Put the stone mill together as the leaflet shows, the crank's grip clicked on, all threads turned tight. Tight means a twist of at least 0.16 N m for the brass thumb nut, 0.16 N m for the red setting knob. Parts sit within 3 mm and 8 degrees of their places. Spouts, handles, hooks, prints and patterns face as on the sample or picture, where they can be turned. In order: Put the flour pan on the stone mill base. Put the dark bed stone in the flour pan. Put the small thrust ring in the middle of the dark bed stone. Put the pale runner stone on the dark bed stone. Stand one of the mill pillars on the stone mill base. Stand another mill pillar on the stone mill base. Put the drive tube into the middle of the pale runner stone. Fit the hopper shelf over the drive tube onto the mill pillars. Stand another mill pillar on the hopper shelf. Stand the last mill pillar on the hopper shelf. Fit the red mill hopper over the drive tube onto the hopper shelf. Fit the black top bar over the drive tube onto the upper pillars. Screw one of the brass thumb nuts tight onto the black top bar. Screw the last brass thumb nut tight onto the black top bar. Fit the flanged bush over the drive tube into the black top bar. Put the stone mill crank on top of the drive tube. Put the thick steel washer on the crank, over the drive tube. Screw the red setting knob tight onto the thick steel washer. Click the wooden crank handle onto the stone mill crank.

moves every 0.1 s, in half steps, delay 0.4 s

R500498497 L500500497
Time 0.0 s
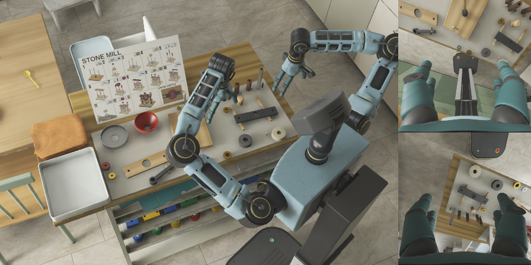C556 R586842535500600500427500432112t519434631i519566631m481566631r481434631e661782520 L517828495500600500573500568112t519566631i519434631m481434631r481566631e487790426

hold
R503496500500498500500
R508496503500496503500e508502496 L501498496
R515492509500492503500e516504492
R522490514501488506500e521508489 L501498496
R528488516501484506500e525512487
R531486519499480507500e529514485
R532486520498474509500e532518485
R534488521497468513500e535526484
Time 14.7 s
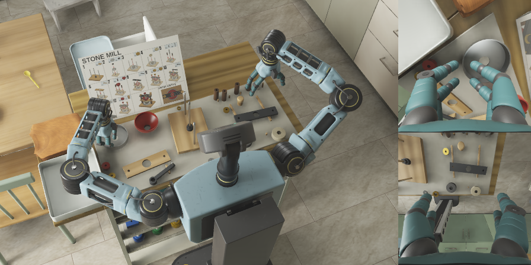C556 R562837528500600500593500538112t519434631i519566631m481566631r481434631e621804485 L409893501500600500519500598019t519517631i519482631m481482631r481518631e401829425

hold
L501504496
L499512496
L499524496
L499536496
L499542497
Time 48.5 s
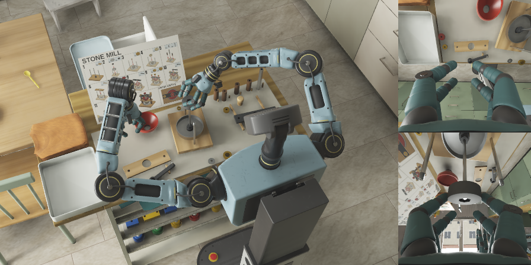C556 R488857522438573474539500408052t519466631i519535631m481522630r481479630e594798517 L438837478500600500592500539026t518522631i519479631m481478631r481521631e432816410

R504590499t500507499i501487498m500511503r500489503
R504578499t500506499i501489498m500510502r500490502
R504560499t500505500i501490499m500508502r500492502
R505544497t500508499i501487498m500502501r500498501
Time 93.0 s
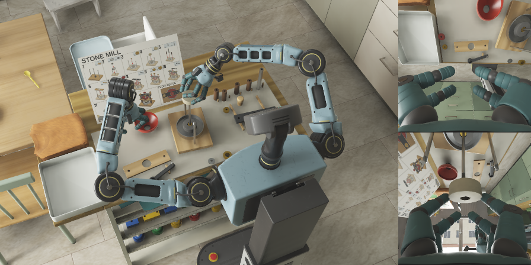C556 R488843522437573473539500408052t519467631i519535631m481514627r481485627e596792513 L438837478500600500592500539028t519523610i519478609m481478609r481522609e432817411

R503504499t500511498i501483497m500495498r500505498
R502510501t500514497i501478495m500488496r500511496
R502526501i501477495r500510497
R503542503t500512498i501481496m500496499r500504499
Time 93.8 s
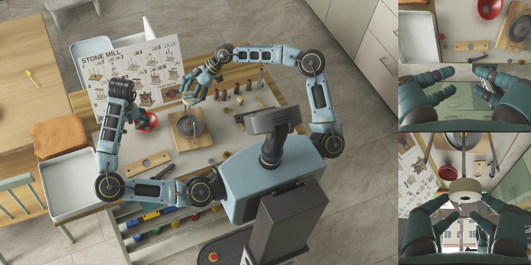C556 R488845522437573474538500408052t519467631i519535631m481515627r481484628e595792514 L438837478500600500592500539028t519523610i519478609m481478609r481522609e432817411

R503610497t500506499i501490499m500504501r500496501
R503608497t500509499i501485498m500497500r500503500
R505596497t500514497i501478496m500489497r500511497
R504580499t500517496i501473494m500485495r500515495
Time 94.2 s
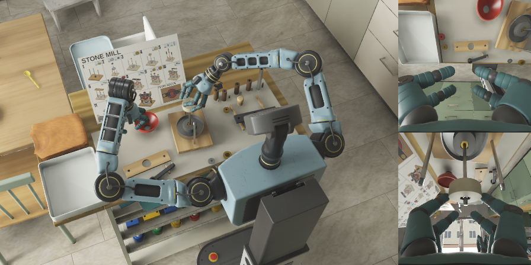C556 R488861523437573473538499408053t519467631i519536631m481521629r481479630e594800518 L438837478500600500592500539028t519523610i519478609m481478609r481522609e432817411

R504556499t500515497i501477495m500491497r500509497
R504538499t499511498i501482497m500501500r500499500
R504520499t499508499i501485498m500508503r500492503
R503510499t500506499i501488498m500510503r500490503
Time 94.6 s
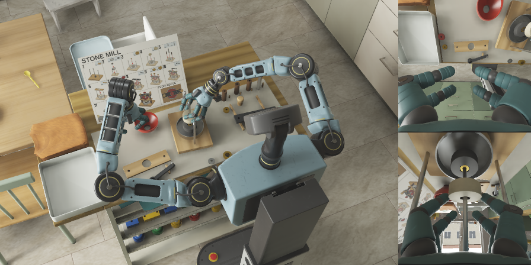C556 R488877522437573473538499408052t519467631i519535631m481520630r481479630e592807521 L438837478500600500592500539028t519523610i519478609m481478609r481522609e432817411

Rt500505499i501490498m500509502r500491502
Rt500505500i501491499m500507502r500493502
Rt500506500i501490499m500503501r500497501
Rt500510499i501484498m500496499r500504499
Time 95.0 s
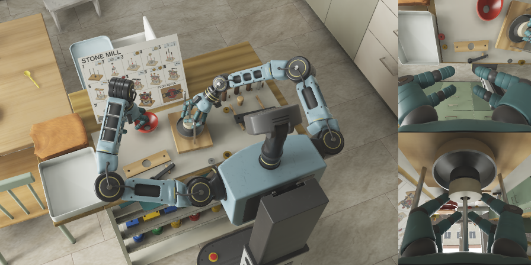C556 R488886523437573474538500408052t518467631i519536631m481516628r481483629e590812522 L438837478500600500592500539028t519523610i519478609m481478609r481522609e432817410

Rt500515497i501476495m500488496r500512496
Rt500512498i501481497m500490497r500510497
Rt500504499i500494499m500501500r500499500
Rt500498500i500502500m500509503r500491503
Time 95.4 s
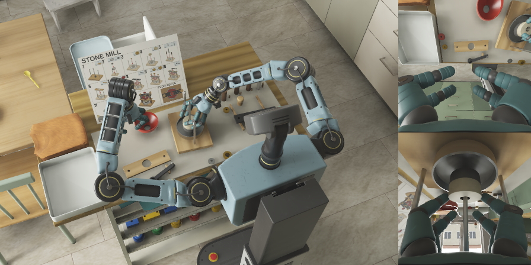C556 R488887523437573474538500408053t518466631i519535631m481524630r481476631e590812522 L438837478500600500592500539028t519523610i519478609m481478609r481522609e432817411

Rt500496500i500504500m500512503r500488503
Rt500494500i500505500m500511502r500489502
Rt500487500i500513500m500521501r500479501
Rt500492500i500508500
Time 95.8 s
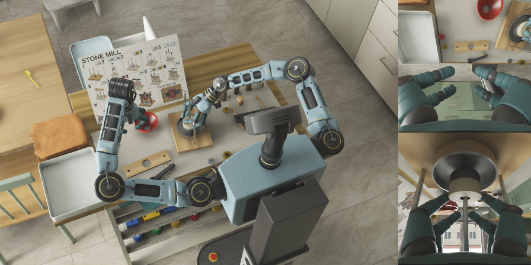C556 R488887523437573474538500408052t519467631i519535631m481515628r481485628e590812522 L438837478500600500592500539028t519523610i519478609m481478609r481522609e432817411

Rt500496500i500503500m500514500r500486500
Rm500507500
Rt500501500
Rr500498500
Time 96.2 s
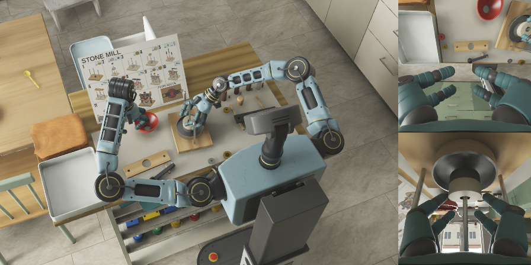C556 R488886523437573474538500408071t518457631i519544631m481533631r481467631e590812522 L438837478500600500592500539028t519523610i519478609m481478609r481522609e432817411

hold
hold
R506494500
R510490501
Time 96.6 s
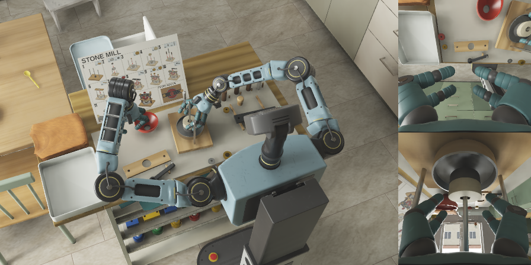C556 R488886523437573474538500408073t518456631i519545631m481543631r481456631e590812522 L438837478500600500592500539028t519523610i519478609m481478609r481522609e432817411

R521484507
R536480513500502500500
R555478525501506498500
R571480535501514496500t500505500i500495500m500494500r500505500
R578488547502526492500t500511500i500489500m500488500r500512500
R580494558501540490500t500512500i500489500
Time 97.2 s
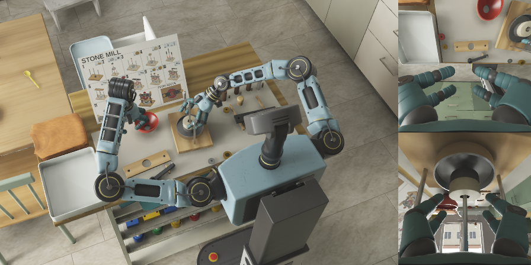C556 R491884524437573474538500407073t518456631i519545631m481543631r481456631e593810522 L438837478500600500592500539028t519523610i519478609m481478609r481522609e432817411

R577500568502554486500t500512500i500489500m500488500r500512500
R576504574501564484500t500505500i500489500m500495500r500505500
R576506578502568482500t500505500i500495500m500495500r500505500e495436463
R576506580500570479500t500504500i500495500m500496500r500505500e503460476
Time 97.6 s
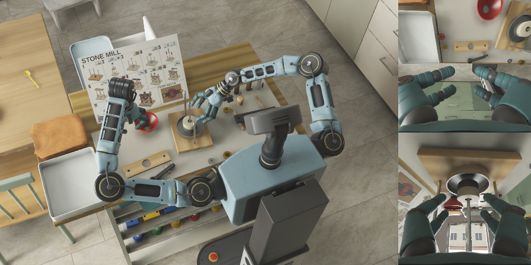C556 R503882532437576483525499403056t518465631i519537631m481535631r481465631e603804521 L439837478500600500592500539028t519523610i519478609m481478609r481522609e432817411

R576506580498572480500t500509498i500489497m500487497r500513497e514484490
R574506579496572480500t500502500i500497500m500498500r500503500e519500500
R569506576495566484500e513506504
R560504569496558486500i500503501m500504501e507508504
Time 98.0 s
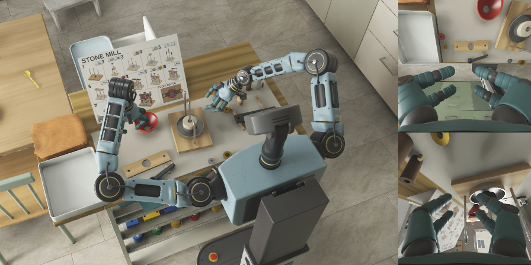C556 R514883543441581504492499400041t518471631i519529632m481529631r481470631e604795517 L438837478500600500592500539028t519523610i519478609m481478609r481522609e432817411

R547502552497544489500e501506504 Le503494499
R532502533499532491500e499506504
R518500516e497504503
Re495502503
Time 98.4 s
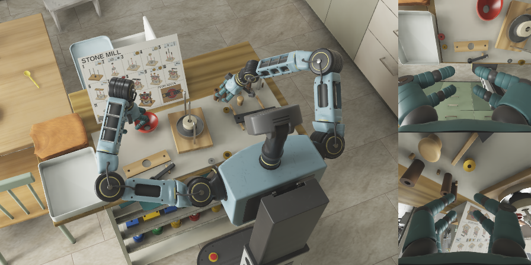C556 R528885559457587524450499414034t518475631i519525631m481525631r481475631e608794516 L439837479500600500592500539028t519523610i519478609m481478609r481522609e432817411

hold
hold
hold
R503504499
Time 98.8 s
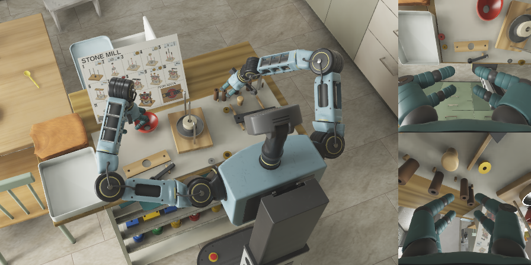C556 R532885563464589528438500421035t518474631i519525631m481526631r481475631e608794516 L439837478500600500592500539028t519523610i519478609m481478609r481522609e432817410

R503512499e501516509
R503526499e502526515
R503538499e502536520
R502544501e500538521
R503546499e500540521
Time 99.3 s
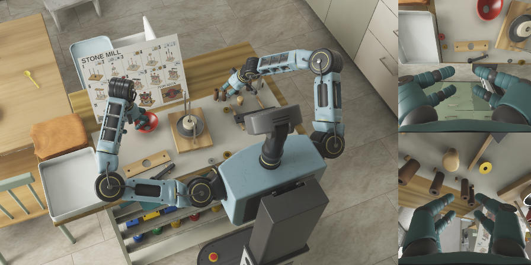C556 R532885563464589528438500421035t518474631i519525631m481526631r481475631e608794516 L439837478500600500592500539028t519523610i519478609m481478609r481522609e432816410

R501538498e500536519
R503530497e502532515
R503520499498502499500e503524511
R503512499e504520508
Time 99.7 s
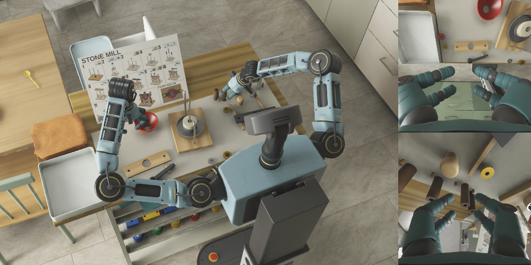C556 R532892563464589528438500421035t518474631i519525631m481526631r481475631e608800520 L439837478500600500592500539028t519523610i519478609m481478609r481522609e432817410

R503506499500500500500e505514506
hold
hold
Rt500507500i500494500m500494500r500507500
